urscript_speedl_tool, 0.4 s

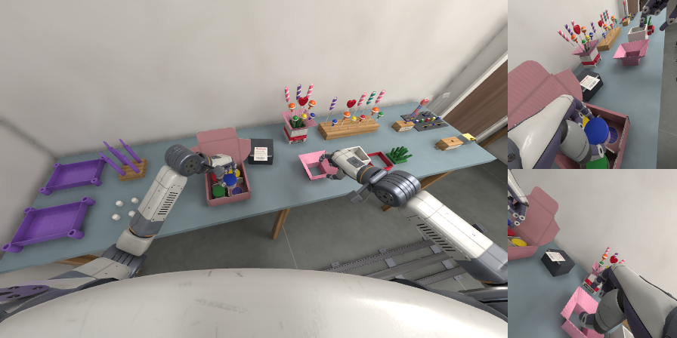R 261 497 365, -20 89 41, -39 -45 80, 31, tips 15 15 124, 15 78 125, 6 43 75, -10 40 67, -22 39 60. L -93 544 351, 18 98 -11, -48 -1 -88, 31, tips 15 -14 124, 15 -75 126, 7 -45 63, -10 -43 56, -22 -41 51. Base. Head 0 54. Camera 668, 0 81 59, 100 0 0

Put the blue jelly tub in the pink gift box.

speedl(in_tool([0.000, 0.000, 0.000, 0.00, 0.00, 0.00]), a=5) # right
rq_move(173) # right
set_thumb([0.000, 0.000, 0.000]) # right
set_index([0.000, 0.000, 0.000]) # right
set_middle([0.000, 0.000, 0.000]) # right
set_ring([0.000, 0.000, 0.000]) # right
set_little([0.000, 0.000, 0.000]) # right
speedl(in_tool([0.019, -0.032, 0.024, -0.02, -0.02, 0.08]), a=5) # left
rq_move(214) # left
set_thumb([0.000, 0.000, 0.000]) # left
set_index([0.000, 0.000, 0.000]) # left
set_middle([0.000, 0.000, 0.000]) # left
set_ring([0.000, 0.000, 0.000]) # left
set_little([0.000, 0.000, 0.000]) # left
set_base([0.000, 0.000, 0.000])
set_head([0.00, 0.00])
